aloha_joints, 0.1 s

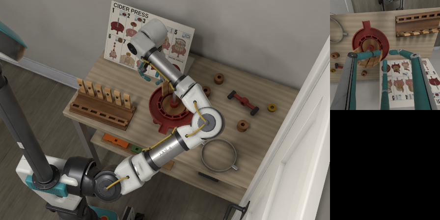R joints 132 51 -101 109 118 -98 13, 530 -233 267, 2 2 -100, 70 71 3, 28, tips 0 -20 199, 18 10 200, -18 10 199. Torso joints 298. Base. Camera -350 -496 1595, 49 12 -87, 23 -97 -1
[2.306, 0.888, -1.761, 1.907, 2.056, -1.714, 0.225, 0.16, 0.000, -0.020, 0.199, 0.018, 0.010, 0.200, -0.018, 0.010, 0.199, 0.298, 0.000, 0.000, 0.000]

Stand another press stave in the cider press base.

[2.292, 0.749, -1.776, 1.923, 2.072, -1.616, 0.539, 0.16, 0.000, -0.020, 0.199, 0.018, 0.010, 0.199, -0.018, 0.010, 0.199, 0.298, 0.000, 0.000, 0.000]
